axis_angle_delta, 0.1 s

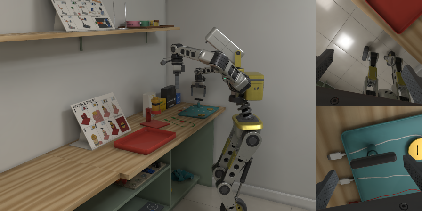R 228 -688 116, 0 0 -100, -90 43 0, 105. L 428 232 385, 0 0 -100, 0 -100 0, 110. Base. Camera 455 2168 757, 4 -97 -25, -100 -4 -1

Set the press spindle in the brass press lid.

right position: -0.5 0.3 -1.3; rotation: 0.00 0.00 -1.00 1.0
left position: 0.0 0.0 0.0
base: 0.0 0.0 0.0
